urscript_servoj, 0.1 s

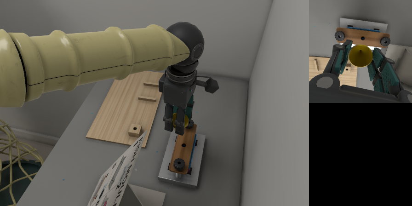R joints 122 32 48 85 120 71 67, 855 -216 170, 1 0 -100, -48 -87 0, 47. Torso joints 613. Camera 772 -684 711, 3 70 -71, 100 -7 -2
servoj([2.1213, 0.5581, 0.8390, 1.4817, 2.0923, 1.2372, 1.1686])
rq_move(148)
set_torso([0.613])

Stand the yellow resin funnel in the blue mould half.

servoj([2.1082, 0.5557, 0.8353, 1.4610, 2.0852, 1.2307, 1.1540])
rq_move(173)
